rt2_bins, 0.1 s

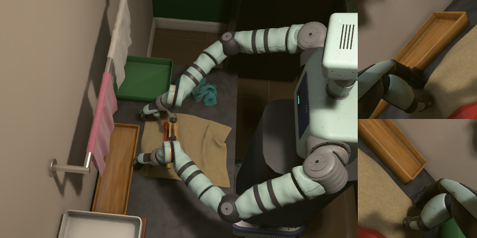R 604 -77 17, 1 1 -100, 100 2 1, 29, tips 13 19 105, 17 60 106, 4 60 106. L 596 125 18, 2 0 -100, -100 -1 -2, 29, tips 13 -18 105, 17 -60 105, 3 -60 105. Base. Camera 439 671 1471, 3 -46 -89, -100 -9 2

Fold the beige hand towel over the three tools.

0 128 128 126 128 128 128 164 128 128 128 128 128 128 128 128 128 128 128 126 128 128 128 163 128 128 128 128 128 128 128 128 128 128 128 128
